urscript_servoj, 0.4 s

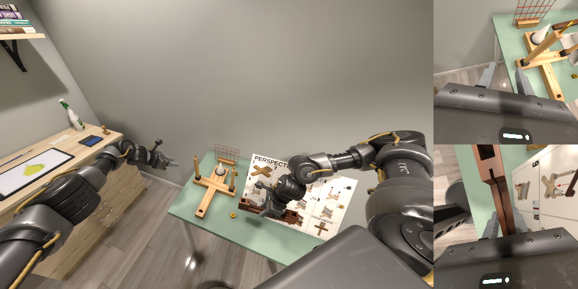R joints 76 71 -113 132 -47 -26 -93, 340 -345 883, 17 21 -96, 77 -64 0, 29. L joints 74 -1 -76 27 -51 14 -138, 727 -32 948, 24 -67 -70, -94 -34 0, 43. Torso joints 815. Base. Head -23 39. Camera 129 -34 1522, 71 -30 -63, -39 -92 0
servoj([1.3294, 1.2420, -1.9649, 2.2985, -0.8190, -0.4619, -1.6222]) # right
rq_move(187) # right
servoj([1.2843, -0.0130, -1.3228, 0.4753, -0.8847, 0.2478, -2.4015]) # left
rq_move(155) # left
set_torso([0.815])
set_base([0.000, 0.000, 0.0000])
set_head([-0.3981, 0.6834])

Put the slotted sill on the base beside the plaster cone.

servoj([1.5387, 1.0662, -1.9041, 2.2594, -1.0085, -0.2867, -1.4442]) # right
rq_move(255) # right
servoj([1.2843, -0.0146, -1.3243, 0.4703, -0.8843, 0.2514, -2.4033]) # left
set_base([0.000, 0.000, 0.0004])
